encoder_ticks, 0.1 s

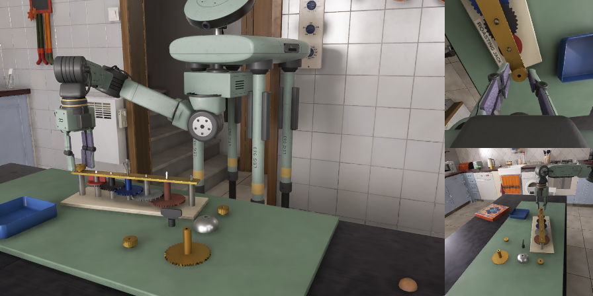R joints 66 112 -77 104 -65 96 133, 680 -77 117, 0 0 -100, 100 -2 0, 36. Torso joints 496. Base. Camera 1258 811 395, -79 -57 -24, -58 81 0
2801,3324,1170,3227,1304,3143,3556,36,496,0,0,2048

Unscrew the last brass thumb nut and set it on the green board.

2809,3360,1145,3227,1331,3111,3845,36,496,0,0,2048
